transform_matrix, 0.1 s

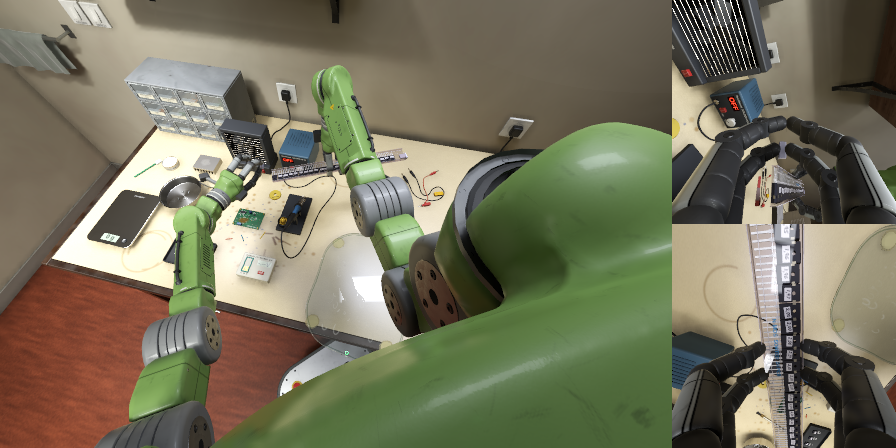R 574 -325 220, 0 0 -100, -93 37 0, 37, tips 17 -27 145, 18 26 145, -18 27 146, -18 -26 146. L 695 -119 233, 55 -82 -13, -8 -21 97, 0, tips 18 9 142, 18 -5 143, -18 -11 147, -18 9 147. Head -32 60. Camera 91 -36 846, 42 -26 -87, -52 -85 0
right matrix: -0.372 -0.928 -0.002 0.574 -0.928 0.372 -0.002 -0.325 0.003 0.001 -1.000 0.220; gripper: 0.037; thumb: 0.017 -0.027 0.145; index: 0.018 0.026 0.145; middle: -0.018 0.027 0.146; ring: -0.018 -0.026 0.146
left matrix: 0.830 -0.082 0.551 0.695 0.527 -0.209 -0.824 -0.119 0.182 0.975 -0.130 0.233; gripper: 0.000; thumb: 0.018 0.009 0.142; index: 0.018 -0.005 0.143; middle: -0.018 -0.011 0.147; ring: -0.018 0.009 0.147
head: -0.552 1.052

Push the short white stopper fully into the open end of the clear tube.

right matrix: -0.372 -0.928 -0.003 0.575 -0.928 0.372 -0.002 -0.325 0.003 0.002 -1.000 0.220; gripper: 0.022; thumb: 0.017 0.010 0.127; index: 0.023 -0.023 0.114; middle: -0.013 -0.022 0.116; ring: -0.013 0.023 0.116
left matrix: 0.832 -0.034 0.554 0.693 0.550 -0.086 -0.831 -0.118 0.076 0.996 -0.053 0.222; gripper: 0.008; thumb: 0.018 0.014 0.145; index: 0.018 -0.011 0.146; middle: -0.018 -0.006 0.145; ring: -0.018 0.003 0.145
